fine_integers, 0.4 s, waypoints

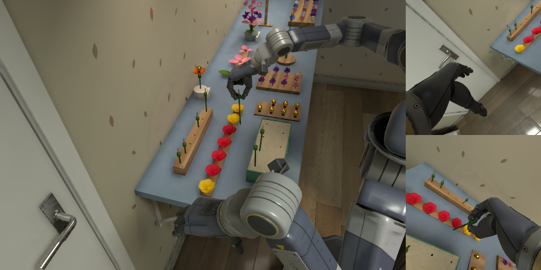R 561 -120 213, 1 0 -100, 97 25 1, 8, tips 15 35 124, 24 59 125, 6 58 125, -10 41 65, -22 39 59. L 334 422 303, 0 0 -100, -100 0 0, 96, tips 15 12 123, 21 -106 124, 4 -106 125, -13 -107 122, -28 -104 102. Base. Camera 148 676 872, 43 -59 -69, -84 -54 -6
56130,-12037,21320,19210,24783,87,838,1476,3519,12416,2379,5884,12548,612,5828,12549,-978,4051,6468,-2168,3934,5851,33425,42163,30286,22199,-22200,-22,9600,1505,1200,12308,2110,-10567,12423,401,-10620,12530,-1254,-10690,12154,-2815,-10437,10222,0,0,0

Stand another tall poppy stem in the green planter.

47331,-12129,20567,19240,24866,8,601,1490,3617,12415,2356,5790,12519,612,5760,12529,-993,4075,6518,-2150,3935,5839,33410,42148,30312,22201,-22199,-16,9600,1501,1199,12308,2112,-10567,12423,401,-10620,12530,-1257,-10690,12154,-2817,-10436,10223,-1,-1,0
